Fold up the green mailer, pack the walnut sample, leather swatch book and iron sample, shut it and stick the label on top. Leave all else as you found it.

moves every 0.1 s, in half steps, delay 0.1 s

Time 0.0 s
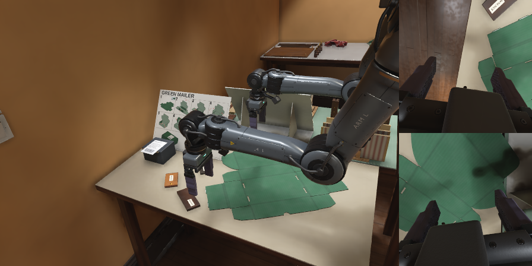C529 R549655537500600500551500586094e628603494 L485650439500600500551500586094e562601392

hold
R500494500 L500494500
R500480500e500482500 L500480500e500482500
R500464500e500464500 L500464500e500464500
R499454502e500456500 L499454502e500456500
R500450500e500458500 L500450500e500458500
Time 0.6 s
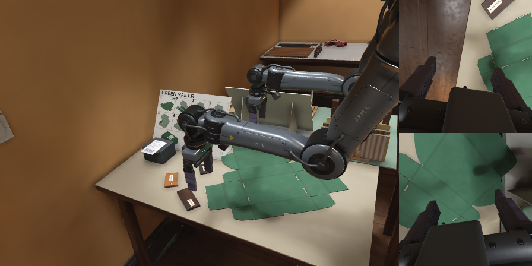C529 R549649537500600500551500586094e628599494 L485644439500600500551500586094e562598392

R500456500e500460500 L500454500e500460500
R500462500e500460500 L500462500e500460500
R500472500e500460500 L500472500e500460500
R500488500e500474500 Le500474500
hold
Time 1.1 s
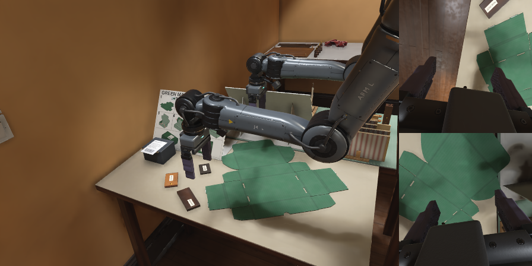C529 R549638537500600500551500586094e628588494 L485633439500600500551500586094e562586392

R501500498
hold
hold
R503504490500492500497 L511504501500508500497
R507510477500482500490 L524512501500518500490
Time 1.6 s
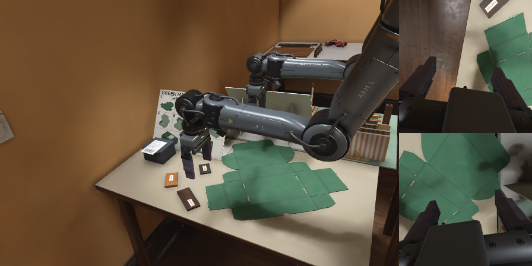C529 R549639536500600500549500587094e629587494 L486634439500600500553500585094e563585392

R512518463500472500500 L536520500500528500500
R512520459500466500484 L542524501500534500484
R513522455500464500500 L546526503500536500500
R512522454500464500493 L546526503500536500494
R512522453500464500500 L547526501500536500500
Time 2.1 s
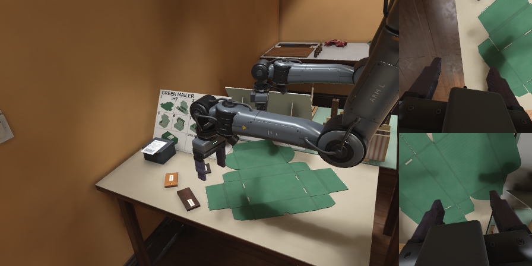C529 R552644526500600500523500597072e634589489 L496640440500600500575500567072e570588389

R512522454500464500494 L545526500500536500494
R513522455500464500500 L546526503500536500500
R513522455500464500494 L546526503500536500494
R513522455500464500500 L546524503500536500500
R512520454500464500494 L545526500501536498493
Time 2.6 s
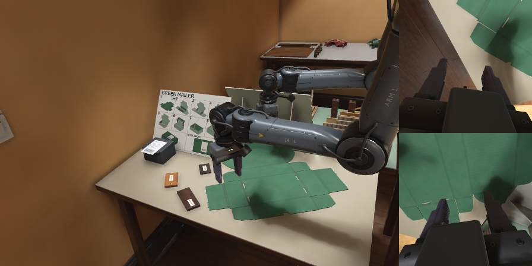C529 R555650513500600500488500599060e641591485 L509647440500600500593501537060e579591384

R512522454498464499500 L545526500501536498500
R513522455498464499493 L546526503500536500494
R513522455500464500500 L546526503500536500500
R512522454499464502494 L547526501500536500494
R512522454499464502500 L545524500500536500500
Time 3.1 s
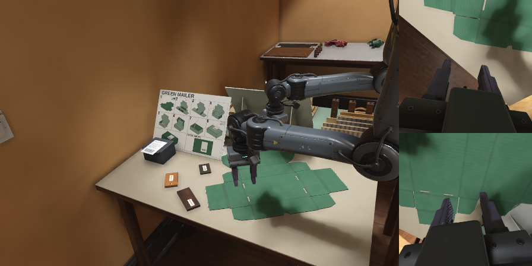C529 R559656499500600500451500587041e647592483 L523655441500600500600500499041e586592378

R513522455500464500494 L544524502500536500494
R513522455500464500500 L546526503500536500500
R512522454498464499494 L546526503501536498493
R512522453498464499500 L547526501501536498500
R512520457500464500496 L544524502500536500497
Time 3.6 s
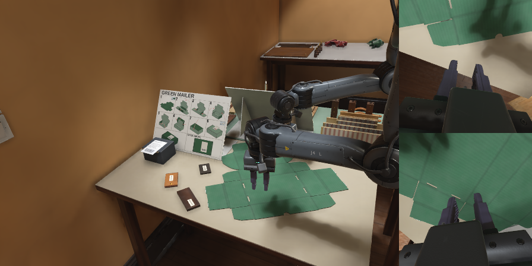C529 R563662488500600500427500568029e650592483 L534661442500600500595500468028e588592373

R511518465500470500500 L538522501500530500500
R506512474500478500500 L526516502500522500500
R503506486 L513508502
hold
hold
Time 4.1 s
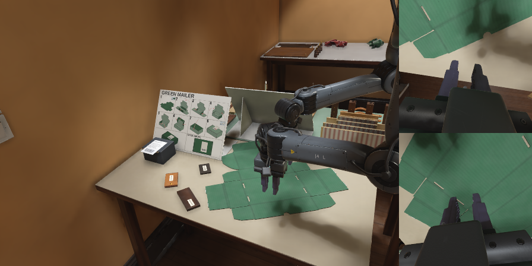C529 R565665481500600500414500552025e652592485 L542665442500600500586500449025e588592369

hold
hold
R500500500500498500500 B501502495
B504506486
B507511475
L496498498 B510515466
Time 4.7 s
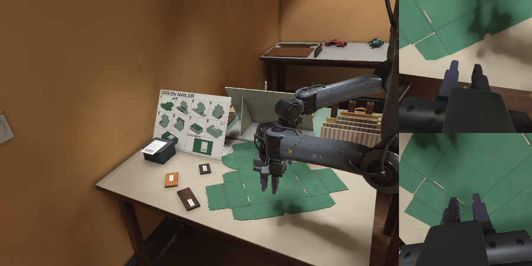C529 R565666482500600500415500553025e652592484 L541666444500600500585500447025e585592369

B512518457
B515522449
B517525441
B519527435
B521529430
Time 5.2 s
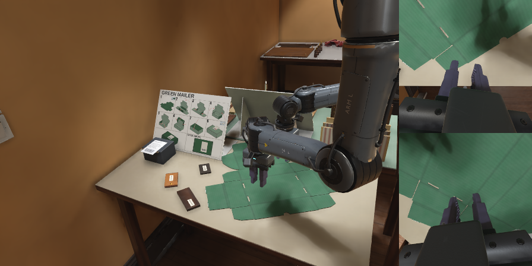C529 R564665488500600500427500569025e650592475 L533665455500600500573500431025e565592373

B522531426
B523532423
B523532422
B523532422
B523531423
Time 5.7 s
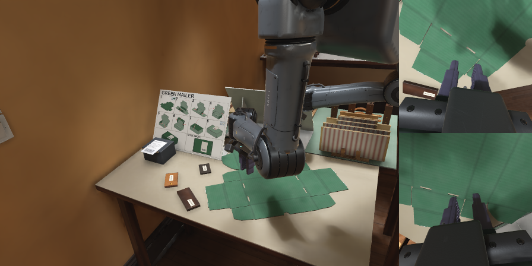C529 R566665497500600500450500587025e644592460 L526665475500600500550500413025e533592387

B522531426
B521529430
B519527435
B517525441
B515522448
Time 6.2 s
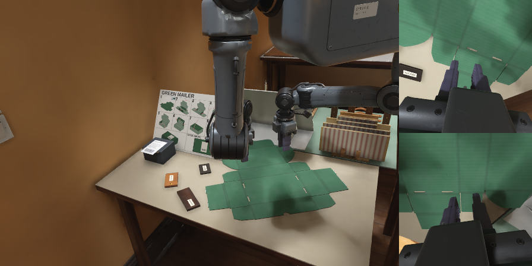C529 R570665506500600500478500597025e633592446 L526665496500600500522500403025e505592412

B513519456
B510515464
B507511474
R501500498 B504507484
hold
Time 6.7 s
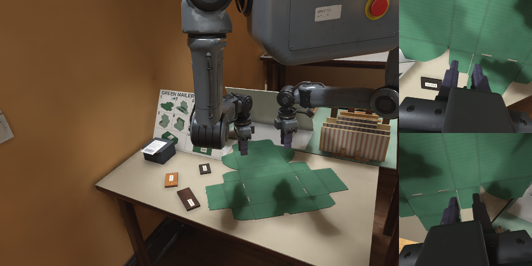C529 R572665509500600500490500599025e628592442 L527665505500600500510500401025e496592424

hold
hold
hold
hold
R495520502 L503520504
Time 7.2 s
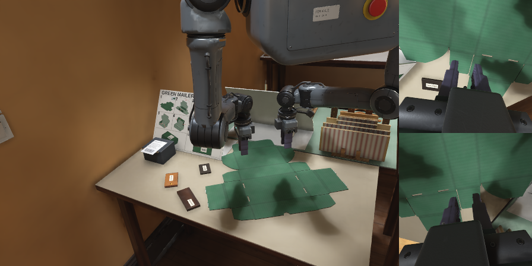C529 R572665509500600500490500599025e628592442 L528665505500600500510500401025e496592424

R489542504 L506542505
R485562508500502500500 L508562511500502500500
R480576508 L511576514
R478582509 L512582513
R480578508502502501500 L510580512500502500500
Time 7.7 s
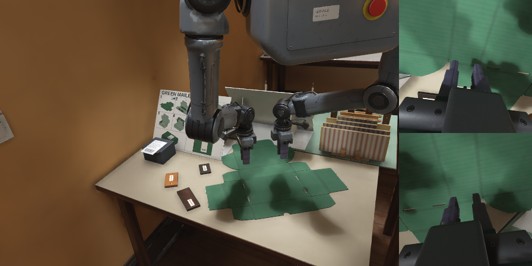C529 R569681511501600500491500600025e626591450 L530681507500600500509500400025e494591432

R488560505 L507562508
R494538504 L504538504
R497524501 L503522499
R498514499 L500514500
R500510500 L500510500
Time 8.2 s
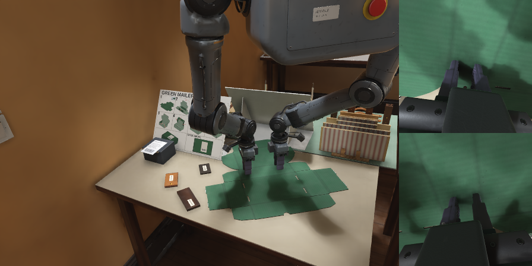C529 R566694512500600500492500600025e619589459 L531694509500600500508500400025e496590442

R501508498 L503506499
R502504496 L502504496
R504502493 L504502493
R506502487 L508502488
R509502482 L511502483
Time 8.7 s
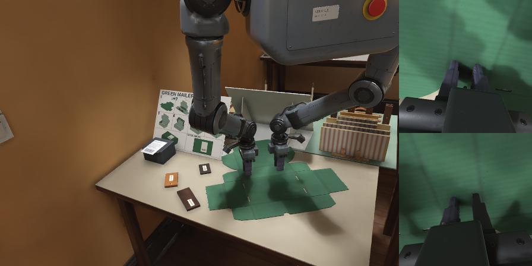C529 R566695511500600501492499600025e619589459 L531695508500600500509500400025e496590442

R512502481 L511502483
R511502483 L509502482
R510502485 L508502484
R510502485 L510502485
R512502486 L510502485
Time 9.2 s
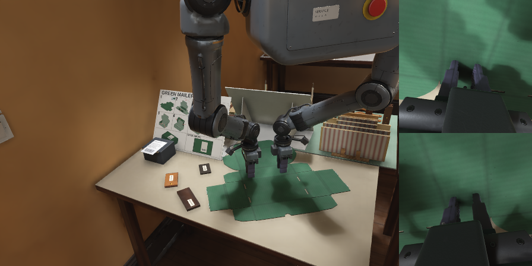C529 R569695507500600500492500600025e623590455 L534695504500600500508500400025e496591439

R510502485 L511502483
R511502483 L510502485
R511502483 L510502485
R512502486 L510502485
R510502485 L510502485
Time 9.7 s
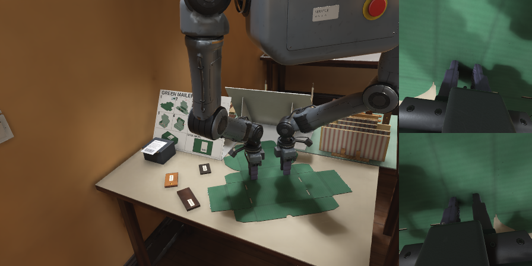C529 R571695503500600500492500600025e626591452 L536695500500600500509500400025e496591437

R510502485 L510502485
R510502485 L509502487
R510502485 L510502485
R510502485 L510502485
R510502485 L511502483
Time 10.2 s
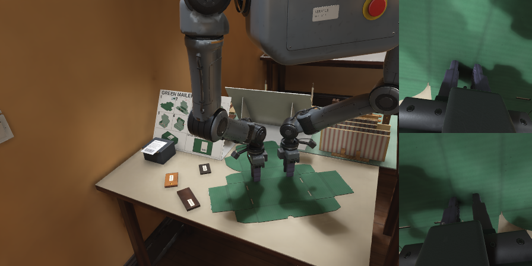C529 R574695500500600500492500600025e629591449 L539695497500600500509500400025e496591434

R510502485 L511502483
R508502488 L506502487
R506500492 L504502491
R507488495
R510474498
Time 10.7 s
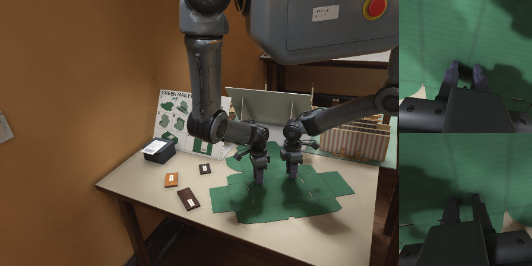C529 R576694497500600500492500600025e633591445 L541695494500600500509500400025e496591432

R532468503500504500500
R558472504500506500500
R579484503500508500500
R589496506500510500500
R593502506500512500500e532494467
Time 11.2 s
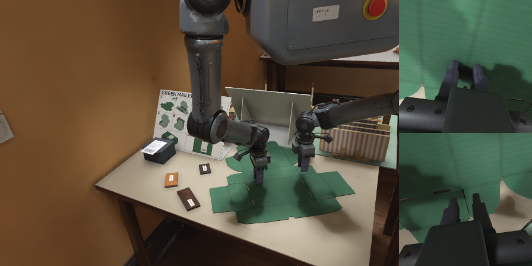C529 R590688497500600500497500600025e641591439 L541695494500600500509500400025e496591432

R590502507500512500500e526492470
R577502503500510500500e523492480
R556500503500506500500
R529500501
hold
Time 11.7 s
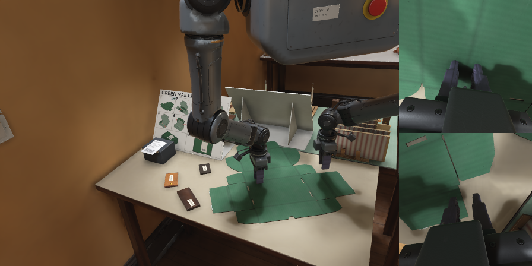C529 R610688499500600500505500600025e648588433 L541695494500600500509500400025e496591432

R500500500
hold
R499500502
R491506518 L502506501
R484512532500502500500 L500508500
R487520531 L500510500
R494526517
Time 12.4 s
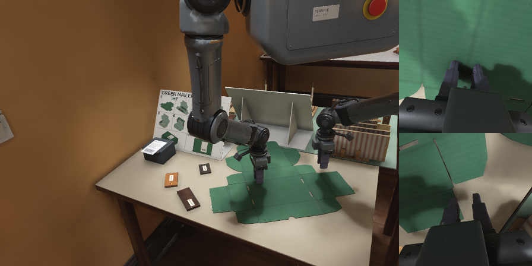C529 R608690503500600500506500600025e646589436 L541695494500600500509500400025e496591432

R496524507
R499518502
R497510501500502500500
R496504498500504500500
R494500499
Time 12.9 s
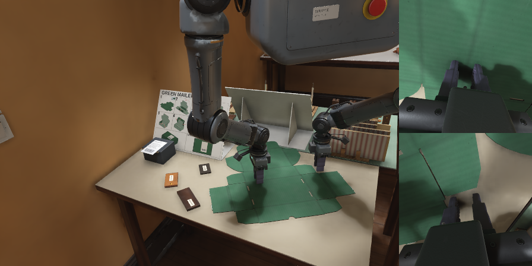C529 R607695505500600500507500600025e644590441 L541695494500600500509500400025e496591432

R496500498
R496500498503502499500
R496500498503504499500
R494500499500506500500
R492500498497506501500
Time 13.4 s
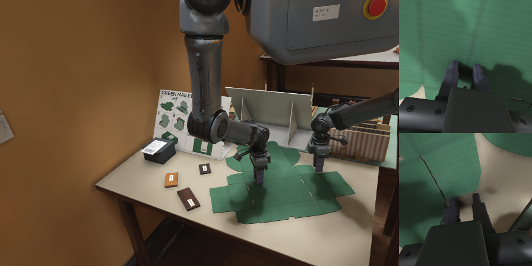C529 R606695505501600501509499600025e643590441 L541695494500600500509500400025e496591432

R491496500485506504500
R489494499472504506500
R489492499472504506500
R489492499475504505500
R489494499477502506500
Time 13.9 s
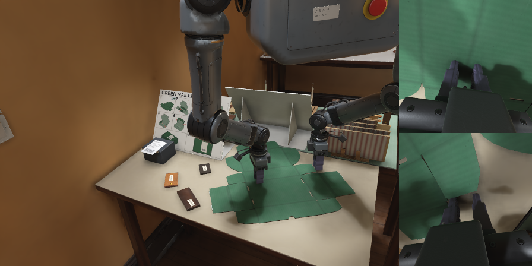C529 R606694505499599485514514598025e636591446 L541695494500600500509500400025e496591432

R487494500477500506500
R487496500484488505500
R486498502491474504500
R485500504496468504500
R486500502502470505500
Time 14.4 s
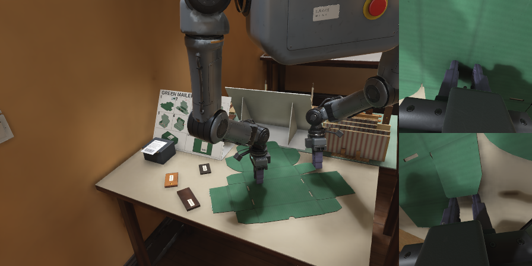C529 R605693505499595469505531595025e630589457 L541695494500600500509500400025e496591432

R488502501513484509500
R489502499523496512500
R488502496526502511500
R488502496526504511500
R488502496528502512500
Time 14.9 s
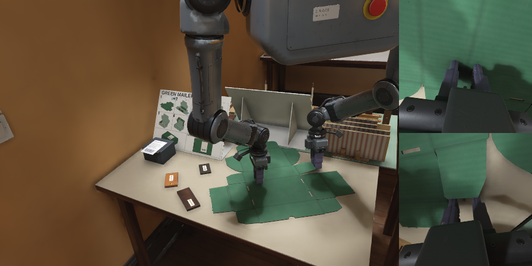C529 R604693506498598482491518598025e636590451 L541695494500600500509500400025e496591432

R487500496525502512500
R482490496515502519500
R476478495504500524500
R468470493498498526500
R461468494498498521500
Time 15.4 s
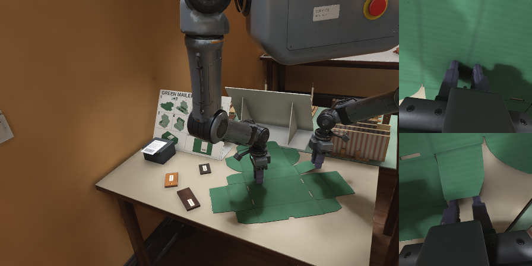C529 R603691506485599499493500600025e644590440 L541695494499600500508500400025e496591432

R452468494500500509500
R447468494501500494500
R445474493500500482500
R445484495501500476500
R450498497503500481500
